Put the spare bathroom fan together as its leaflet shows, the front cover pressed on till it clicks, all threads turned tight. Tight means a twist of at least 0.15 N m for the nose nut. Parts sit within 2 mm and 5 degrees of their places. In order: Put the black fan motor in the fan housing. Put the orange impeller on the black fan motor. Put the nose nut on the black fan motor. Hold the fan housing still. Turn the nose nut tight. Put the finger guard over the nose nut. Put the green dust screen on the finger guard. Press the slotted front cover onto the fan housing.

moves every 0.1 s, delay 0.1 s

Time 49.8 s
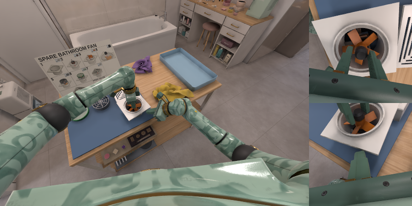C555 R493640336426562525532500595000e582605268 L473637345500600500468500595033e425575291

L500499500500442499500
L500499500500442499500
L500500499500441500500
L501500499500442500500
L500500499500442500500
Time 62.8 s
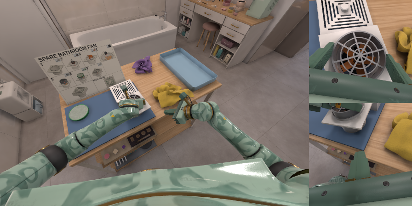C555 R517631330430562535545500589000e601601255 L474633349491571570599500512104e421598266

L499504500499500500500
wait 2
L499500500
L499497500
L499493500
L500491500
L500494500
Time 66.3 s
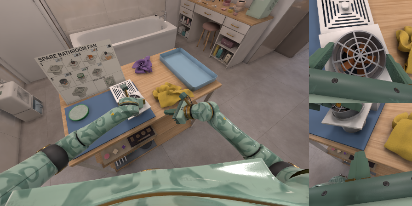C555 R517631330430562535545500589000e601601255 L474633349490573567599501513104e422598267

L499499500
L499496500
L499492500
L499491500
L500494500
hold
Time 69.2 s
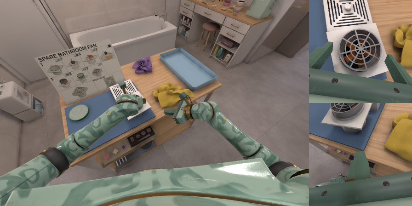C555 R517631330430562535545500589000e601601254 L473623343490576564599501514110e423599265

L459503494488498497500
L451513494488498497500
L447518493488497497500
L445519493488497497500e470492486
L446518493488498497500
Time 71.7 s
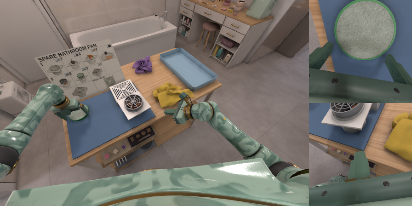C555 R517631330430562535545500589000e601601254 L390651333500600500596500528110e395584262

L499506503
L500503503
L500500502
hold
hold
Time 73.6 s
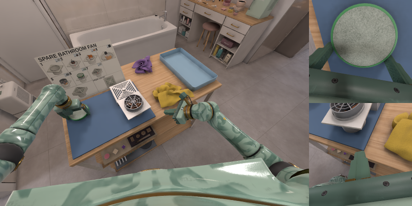C555 R517631330430562535545500589000e601601254 L391652335500600500596500527107e396584263

L536480502500503500500
L541481502500503500500
L543481502500504500500
L542480503499504500500
L542480503499504499500e513503511
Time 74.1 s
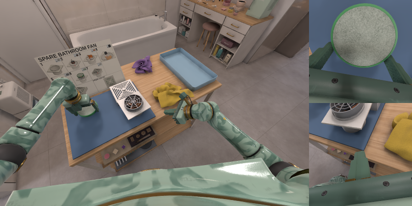C555 R517631330430562535545500589000e601601254 L409642336499600501598501521107e398586264

L542480503500504499500
L543480502500504500500
L542480502500504500500
L542482502499504500500
L543484503499504500500
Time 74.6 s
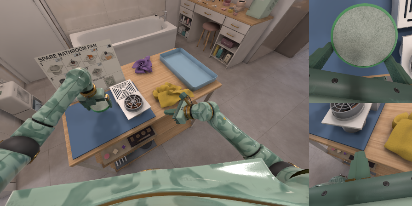C555 R517630330430562535545500589000e601601254 L431631337499600501599500514107e404586270

L543489503500504500500
L545494502500504499500e526502514
L546499502500504499500
L545503503500504500500
L543504503500504500500
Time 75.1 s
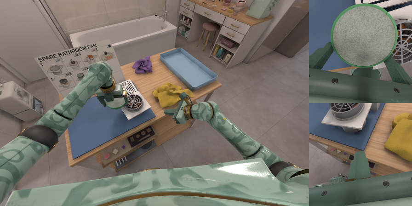C555 R517631330430562535545500589000e601601254 L455627339500600501600500507106e416586279

L540504502500503500500
L531503501500502500500
L520501501
L510500500501501499500
hold
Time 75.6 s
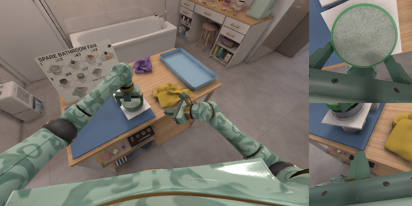C555 R517631330430562535545500589000e601601254 L473629340499600500600501502106e429585284

hold
hold
L500501500
L500504500
L500507499
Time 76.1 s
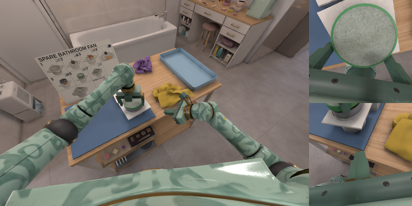C555 R517631330430562535545500589000e601601254 L474629340500600501600500502106e429586283

L499509499
L500508500
L500505500
L500502499
hold
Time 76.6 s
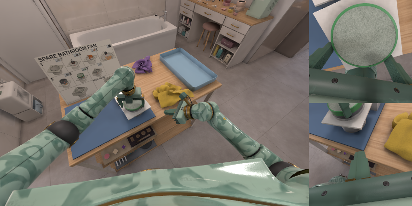C555 R517631330430562535545500589000e601601254 L474633340500600501600500501106e430587283

hold
L500500500
L500500500500500500504
hold
hold
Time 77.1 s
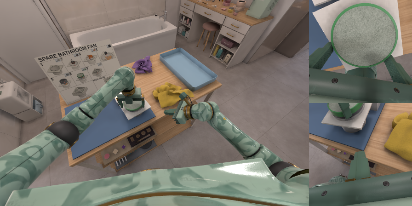C555 R517631330430562535545500589000e601601254 L474633340500600501600500502110e430587282

hold
L500496497
L500492496
L499484496502500500500e496501498
L497479500505500500500
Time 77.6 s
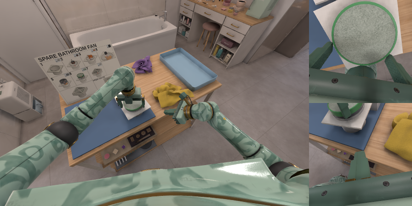C555 R517631330430562535545500589000e601601254 L474632339500600501600500501110e429587282

L493480510509499500500
L487486523512499501500
L482496534515499501500
L478504541517499501500
L476507544518499501500
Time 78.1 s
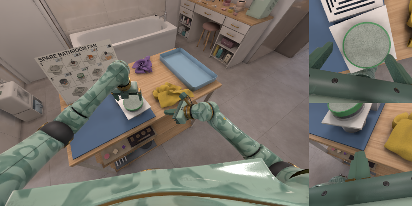C555 R517631330430562535545500589000e601601254 L469624347499598519600500503110e425586282

L475508545518499501500
L475509544519499500500
L477510542519499500500
L481513535518499501500
L485517527516500501500
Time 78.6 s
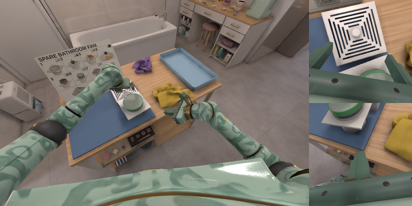C555 R517631330430562535545500589000e601601254 L457629370498587548600500505110e421585282

L491517516513500501500
L496514507509500500500
L500508502
L500503500
hold
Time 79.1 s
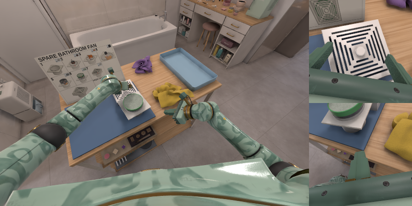C555 R517631330430562535545500589000e601601254 L453636379497577564600500505110e420586280

hold
L500503501500500500460
L501506504500500500460
L502510507500499500460
L501513509500499501476
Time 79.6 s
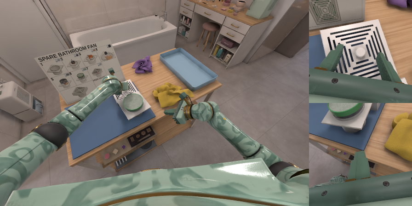C555 R517631330430562535545500589000e601601254 L453638380497577564600500505070e421586280

L500511507
L500506504
hold
hold
hold
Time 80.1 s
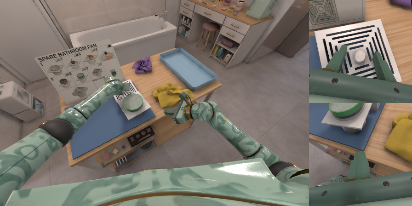C555 R517631330430562535545500589000e601601254 L453642383496577564600501506046e425585283

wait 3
L500500500500500500460
L500500500500500500460
L500499500500500500460
L500499499500500500490
L500496500500500500490
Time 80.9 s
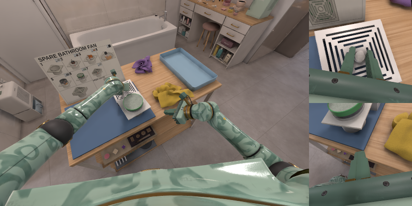C555 R517631330430562535545500589000e601601254 L453642383496577564600501506022e425585283

L499491501500500500490
L498481503
L498471503
L499462502
L499456501
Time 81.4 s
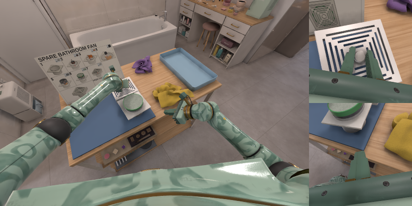C555 R517631330430562535545501589000e601601254 L452635383496577564600501506022e423584283

L503458495500499500500
L508464487
L515475476500498500500
L522488465500497500500
L526497458500497500500e506522481
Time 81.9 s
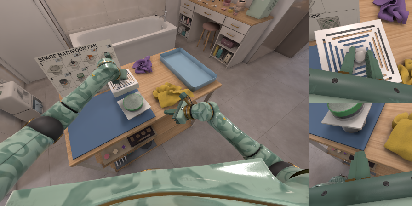C555 R517631330430562535545501589000e601601254 L455616378495577564600500508022e419582283

L528501455500497501500
L529501455
L528502457500498500500
L523502464500498500500
L516501475
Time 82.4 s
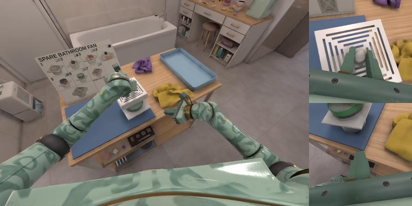C555 R517631330430562535545501589000e601601254 L469615356492576564599500512022e423594273

L510501486499499500500
L504501494
hold
hold
L500504499
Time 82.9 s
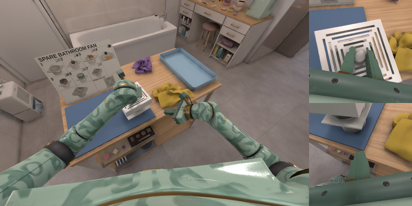C555 R517631330430562535545500589000e601601254 L474615349491577564599501514022e426597270

L500510499
L499518499
L499522499500501500500
L500521499
L500515500
